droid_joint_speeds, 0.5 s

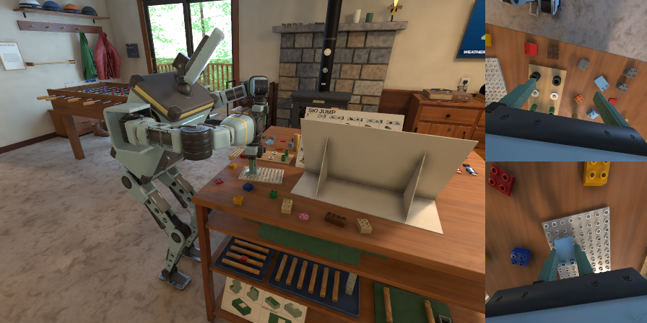R joints 126 15 -93 98 -88 87 -109, 479 -9 42, 0 1 -100, -19 98 1, 31. L joints 139 66 -88 127 106 -100 63, 397 290 146, -1 1 -100, 1 100 1, 110. Torso joints 317. Base. Camera 837 -909 540, -37 82 -43, 91 41 0

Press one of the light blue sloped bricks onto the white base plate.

[-0.02, 0.02, -0.02, 0.01, -0.02, -0.02, 0.00, 1.00, 0.00, 0.00, 0.00, 0.00, 0.00, 0.00, 0.00, 0.00, 0.000, 0.000, 0.000, 0.000]
